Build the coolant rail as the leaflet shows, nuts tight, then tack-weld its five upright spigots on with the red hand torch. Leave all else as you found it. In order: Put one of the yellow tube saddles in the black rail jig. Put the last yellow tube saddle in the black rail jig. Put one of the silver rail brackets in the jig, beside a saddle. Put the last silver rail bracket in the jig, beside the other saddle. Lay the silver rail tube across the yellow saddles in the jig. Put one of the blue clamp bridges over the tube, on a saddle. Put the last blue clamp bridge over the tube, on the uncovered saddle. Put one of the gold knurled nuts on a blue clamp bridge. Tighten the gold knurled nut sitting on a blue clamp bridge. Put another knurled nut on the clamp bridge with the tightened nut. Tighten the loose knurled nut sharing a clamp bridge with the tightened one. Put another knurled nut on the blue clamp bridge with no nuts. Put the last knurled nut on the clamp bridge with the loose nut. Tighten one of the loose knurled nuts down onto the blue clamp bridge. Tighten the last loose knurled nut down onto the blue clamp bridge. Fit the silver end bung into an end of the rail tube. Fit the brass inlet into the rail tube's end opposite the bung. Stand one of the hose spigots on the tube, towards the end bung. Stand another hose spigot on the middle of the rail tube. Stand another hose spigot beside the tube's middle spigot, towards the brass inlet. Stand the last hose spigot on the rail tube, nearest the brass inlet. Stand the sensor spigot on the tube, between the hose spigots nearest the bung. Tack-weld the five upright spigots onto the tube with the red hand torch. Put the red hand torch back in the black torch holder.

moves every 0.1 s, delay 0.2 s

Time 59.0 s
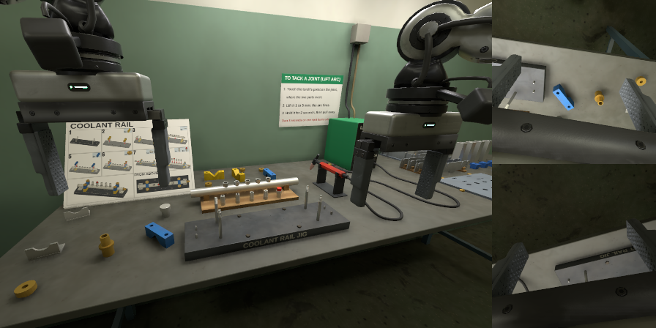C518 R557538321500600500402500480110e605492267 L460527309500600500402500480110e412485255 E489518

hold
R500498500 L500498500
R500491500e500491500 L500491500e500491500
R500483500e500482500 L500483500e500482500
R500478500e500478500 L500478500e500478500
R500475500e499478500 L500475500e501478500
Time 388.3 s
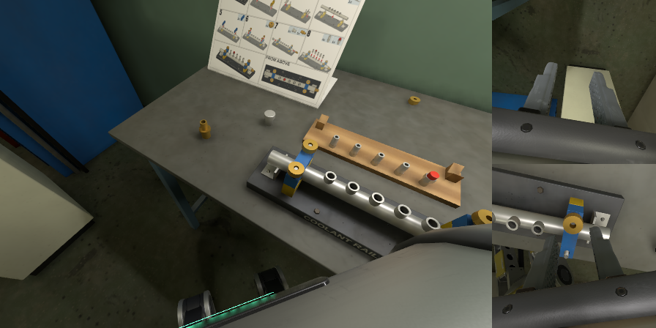C553 R589559279494600496600506496035e620526218 L397546284492599506438500421038e373519220 E483554

R500500500504444502500e500502501
R500500500504444502500e500501499
R500500500503444502500e500497500
R500500500503444502500e501500500
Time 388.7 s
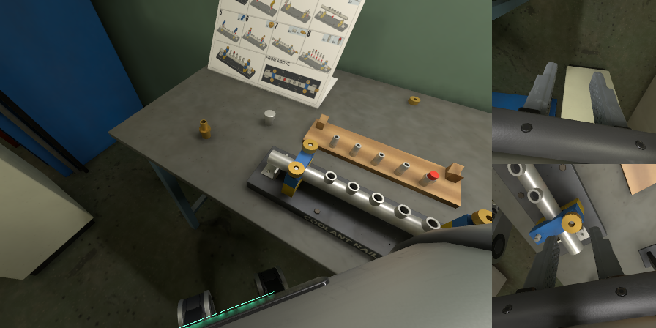C553 R589559279494600497568507573035e620527218 L397546284492599506438500421038e374519220 E483554

R500500500504444502500e499500501
R500500500504445502500e500501499
R500500500503445502500e501501500
R500500500503444502500e501501502
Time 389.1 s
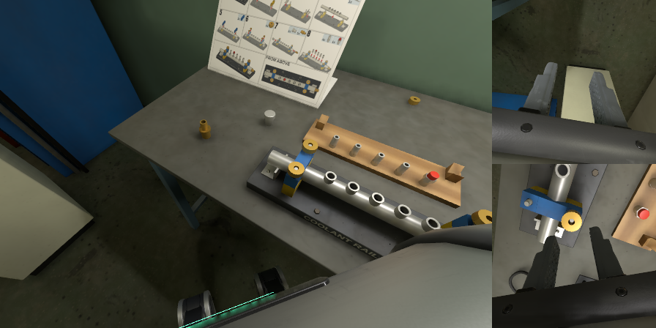C553 R589559279494600497499503600035e620526218 L397546284492599506438500421038e373519220 E483554

R500500500504444502500e500502499
R500500500504444502500e499498499
R500500500503444502500e502503501
R500500500503448502500
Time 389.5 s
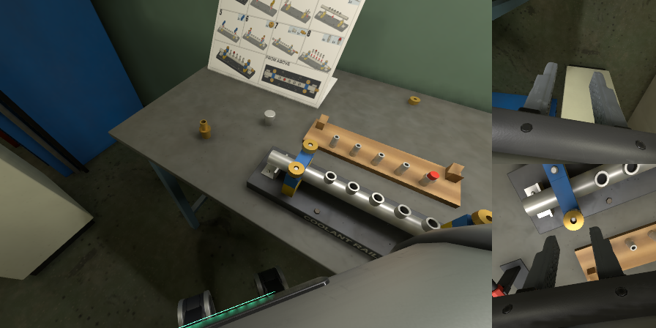C553 R589559279494600497418497556035e620527218 L397546284492599506438500421038e373519220 E483554

R500500500502468501500
R500500500501489500465
hold
hold
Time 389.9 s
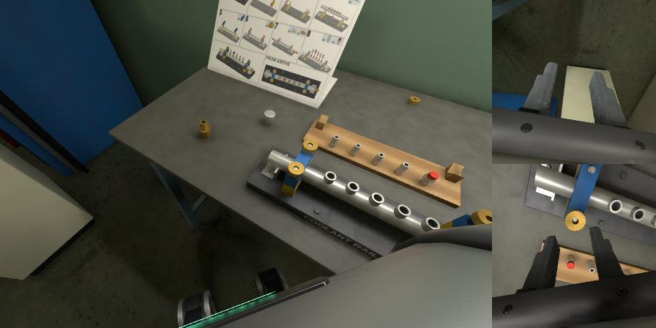C553 R589559279494600497400494499030e621530220 L397546284492599506438500421038e373519220 E483554

hold
R500500500499504500500
R500500500498524499500
R500500500497546499500
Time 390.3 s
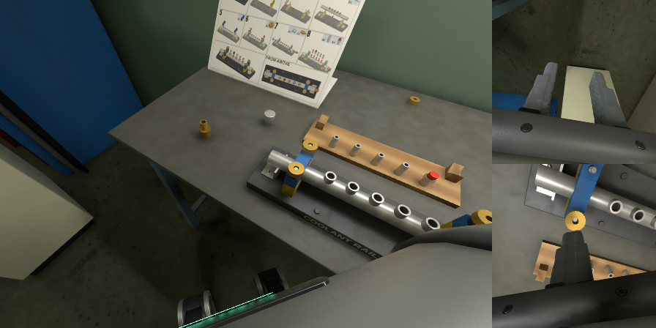C553 R589559279494600496400494499000e621530220 L397546284492599506438500421038e373519220 E483554

R500500500497554498500
R500500500497555498500
R500500500497556498500
R500500500496556498500
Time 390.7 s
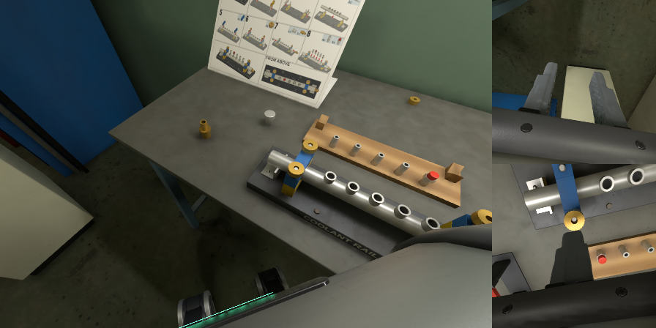C553 R589559279494600496422497562000e619523217 L397546284492599506438500421038e373519220 E483554

R500500500496556498500e497490497
R500500500497556498500e497495498
R500500500497556498500e498497498
R500500500496556498500e501501500
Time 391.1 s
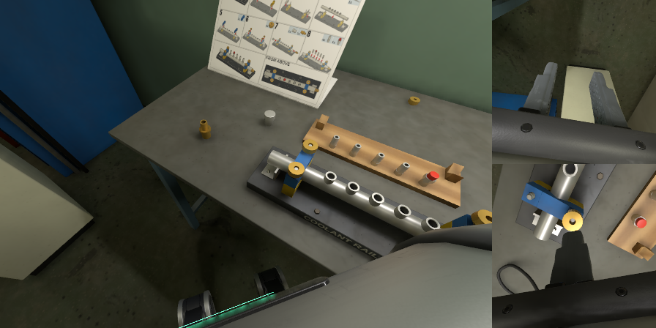C553 R589559279494600496496504600000e617515214 L397546284492599506438500421038e374519220 E483554

R500500500497555498500e500502500
R500500500497556498500e499501500
R500500500496556498500e502504501
R500500500496556498500e500498500
